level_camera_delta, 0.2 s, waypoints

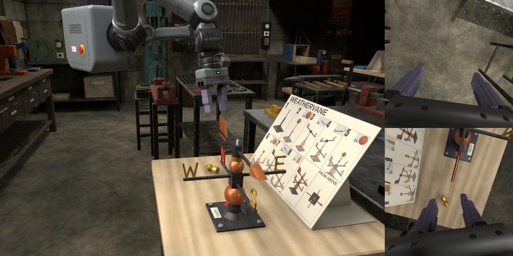R 74 226 923, 12 97 -18, -82 0 -57, 47. L 73 185 1870, 6 100 -3, 28 -5 -96, 94. Base. Camera 480, 0 30 95, 100 -1 0

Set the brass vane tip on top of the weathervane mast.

R490530540493495495500 L500499500 B500500500
